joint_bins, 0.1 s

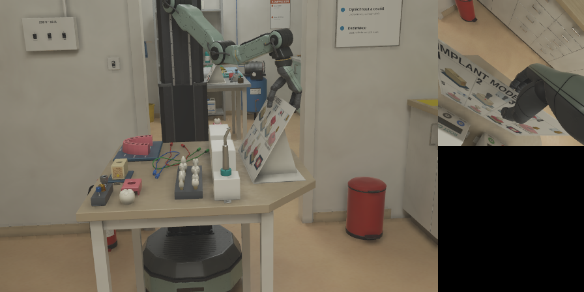R joints -36 50 56 6 -103 -54, 605 389 231, 1 -50 -87, -3 87 -50, 42, tips 19 26 148, 27 86 150, 5 86 150, -16 87 145. Torso joints 825. Base. Camera 2306 93 550, -96 4 -26, 5 100 -3

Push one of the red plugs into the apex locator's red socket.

128 126 129 128 128 128 94 128 128 128 128 128 128 128 128 128 128 128 128 128 128 128 128
